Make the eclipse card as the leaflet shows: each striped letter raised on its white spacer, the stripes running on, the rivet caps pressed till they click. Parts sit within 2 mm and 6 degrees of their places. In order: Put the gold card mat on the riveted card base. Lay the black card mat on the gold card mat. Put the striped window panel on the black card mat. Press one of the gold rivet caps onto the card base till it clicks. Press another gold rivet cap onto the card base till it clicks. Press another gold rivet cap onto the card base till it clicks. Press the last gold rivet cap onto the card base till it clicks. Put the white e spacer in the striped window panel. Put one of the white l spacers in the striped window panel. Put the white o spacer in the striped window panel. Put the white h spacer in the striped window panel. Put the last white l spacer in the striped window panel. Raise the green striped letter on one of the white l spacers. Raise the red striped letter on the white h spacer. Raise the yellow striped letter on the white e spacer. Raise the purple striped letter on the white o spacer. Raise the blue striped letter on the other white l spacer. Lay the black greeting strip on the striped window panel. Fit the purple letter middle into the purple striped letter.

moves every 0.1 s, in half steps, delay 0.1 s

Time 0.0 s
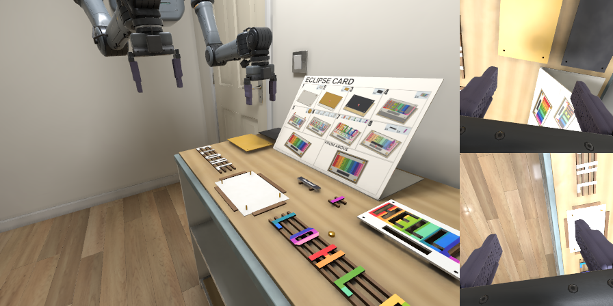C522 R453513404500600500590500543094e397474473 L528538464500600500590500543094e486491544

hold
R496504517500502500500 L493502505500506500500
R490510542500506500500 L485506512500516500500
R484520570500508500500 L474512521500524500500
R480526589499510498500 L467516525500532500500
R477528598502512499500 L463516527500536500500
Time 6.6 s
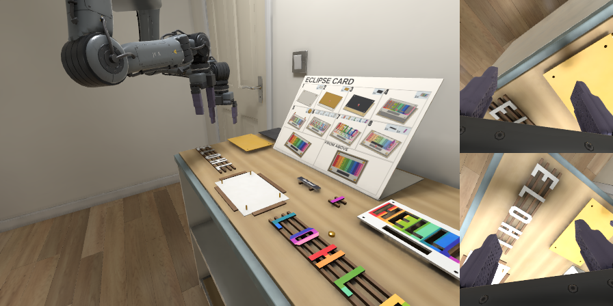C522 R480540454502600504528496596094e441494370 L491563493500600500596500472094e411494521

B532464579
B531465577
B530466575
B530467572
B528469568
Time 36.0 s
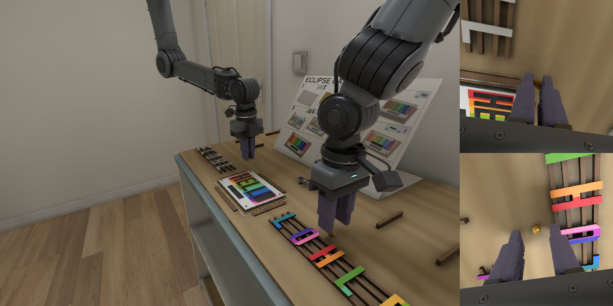C522 R545577336500600499409500458034e584442329 L511575412500600500591500542011e450497472

L501510463
L501506485
hold
hold
hold
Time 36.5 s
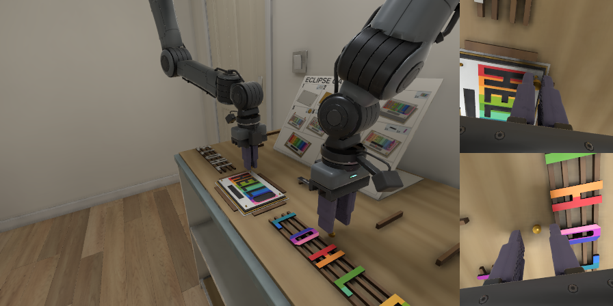C522 R545577336500600499409500458034e584442329 L511577405500600500591500542011e452496469

L498512501
L498524501
L499522503498500501500
L501512502
L500510500
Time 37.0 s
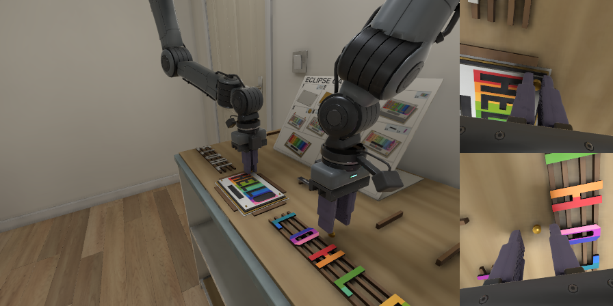C522 R545577336500600499409500458034e584442329 L511581405500600499591501542011e453496468

L500512500
hold
L500510500
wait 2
R500514500502500499484 L500504500
R498530501e491526505 L500500500
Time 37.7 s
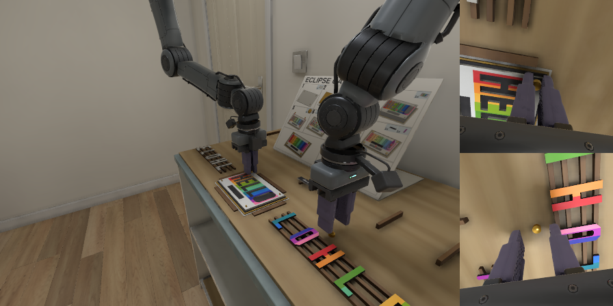C522 R545578336500600500409500458034e583443329 L511581405500600499591501542011e453496468

R499530503
R501522502500498500500
hold
R508518504 L498500501
hold
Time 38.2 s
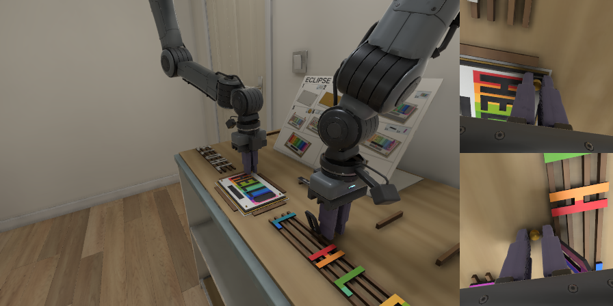C522 R545583336499600501410499457018e582447330 L511581405500600499591500542011e453496468

R499500498499500498482 L498500501500500500510
L500500500500500500508
hold
hold
hold
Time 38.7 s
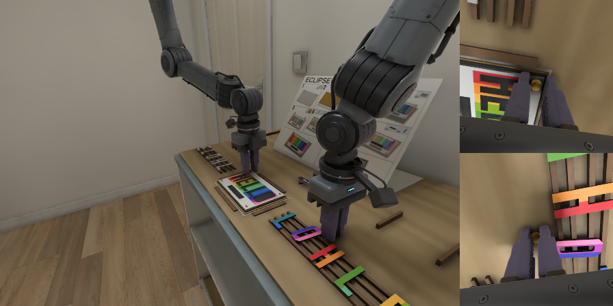C522 R545583336500600500410500457011e582447330 L511581405500600499591500542019e453496468

hold
R500496500 L500496500
R500474500 L500480506
R496452508 L499466520500500500515
R481458539 L500474551
R462478574 L499490582
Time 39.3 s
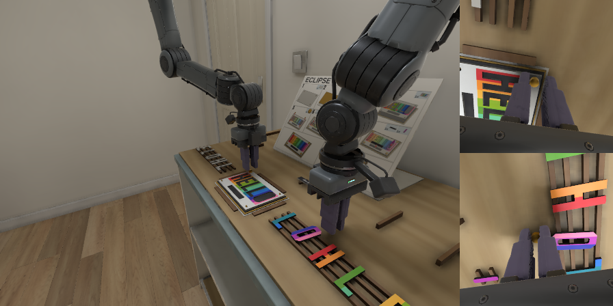C522 R544576337500600500410500457011e584442329 L511576408500600499591500542019e449497472

R450492596 L497500599
R449498596 L496502598
R450500596 L499500594
R453502592 L497500595
R464508569 L497502595
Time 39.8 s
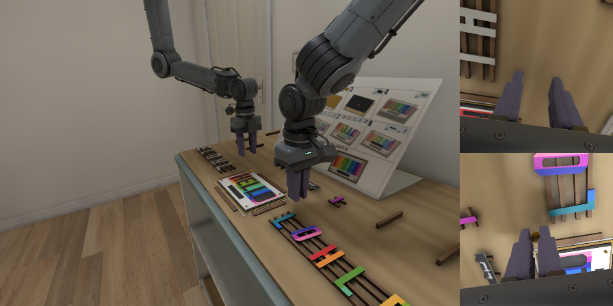C522 R531575363500600500410500457011e579453331 L510575434500600499591501542034e437496483

R476514543 L499502594
R491510521 L500500592
L499500588
L499506566
L499510543
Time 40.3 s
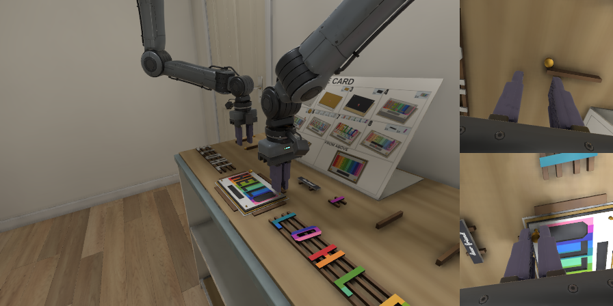C522 R527577371500600500410500457011e576457332 L510576459500600499591501542034e428495486

L501508519
R500500500 L500504506
hold
hold
R500510500
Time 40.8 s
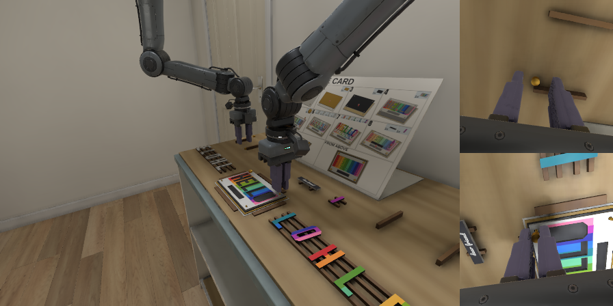C522 R527577371500600500410500457011e576457332 L510577463500600499591500542034e428495486

R501520502
R499520503
R498514501
R500510500
R502508499
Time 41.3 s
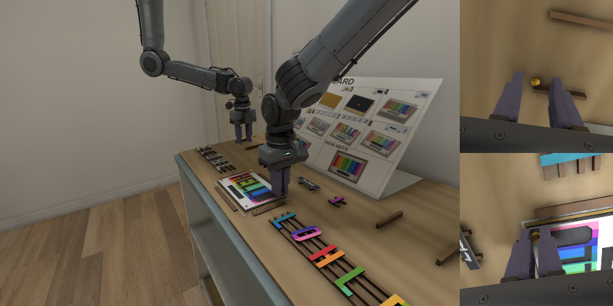C522 R526580371500600500410500457011e574460333 L510577463500600499591500542034e428495486

R500510500
R500512500
hold
hold
R502506499 L500516500502500499484
